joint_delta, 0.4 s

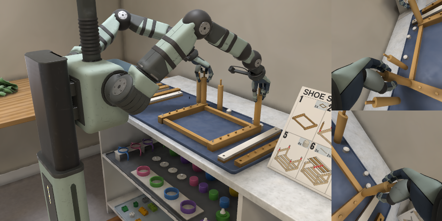R joints 138 12 -1 84 -4 -19 -18, 634 -262 157, -1 0 -100, 99 15 -1, 28, tips 12 20 104, 20 61 105, 5 60 105, -8 33 52. L joints 128 11 36 76 19 -22 -40, 634 63 158, 0 0 -100, -83 55 0, 27, tips 14 -21 104, 20 -60 105, 5 -62 105, -8 -34 51. Torso joints 675. Base. Camera -428 -1072 634, 55 75 -38, 80 -60 -2

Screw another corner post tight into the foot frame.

R325618570184191140185501t500499500i500500500m500501500r500500503 L501366551467815592902499t500501500i500500500m500501500r500500500 T501 B500500500
